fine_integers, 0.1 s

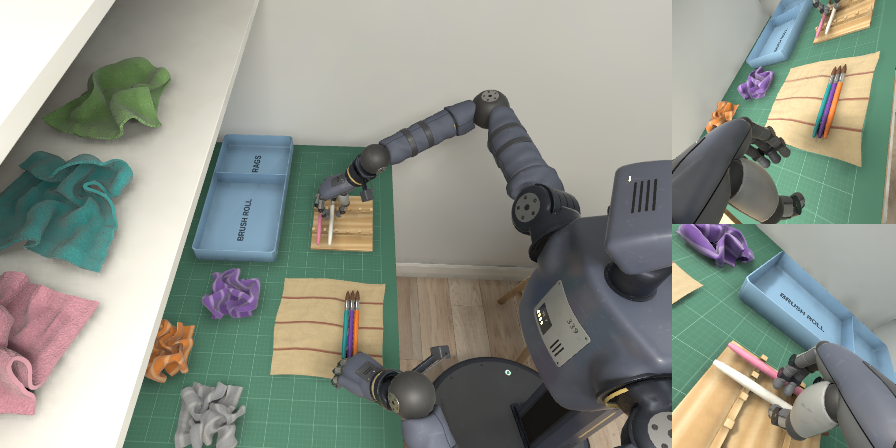R 481 -495 831, 0 1 -100, 99 -17 0, 17, tips 15 31 124, 24 63 125, 6 63 125, -10 41 66, -21 39 59. L 480 19 903, 0 0 -100, -58 82 0, 45, tips 15 -17 124, 21 -77 126, 4 -77 125, -12 -78 122, -28 -80 109. Base. Camera 581 355 1840, -8 -62 -78, -99 12 0
48106,-49452,83092,-23970,-20230,-40,1672,1482,3112,12412,2363,6280,12530,608,6288,12522,-1027,4058,6627,-2138,3868,5930,47991,1874,90332,-9519,29901,-21,4460,1508,-1711,12439,2083,-7658,12575,397,-7684,12530,-1210,-7752,12155,-2772,-7956,10933,0,0,0

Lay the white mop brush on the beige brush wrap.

48063,-49368,83052,-23997,-20231,-23,1671,1462,3188,12432,2361,6286,12528,605,6224,12516,-1032,4061,6647,-2085,3859,5895,47979,1888,90343,-9518,29901,-24,4486,1520,-1677,12442,2089,-7708,12575,400,-7657,12533,-1213,-7732,12152,-2769,-7958,10936,0,-1,0
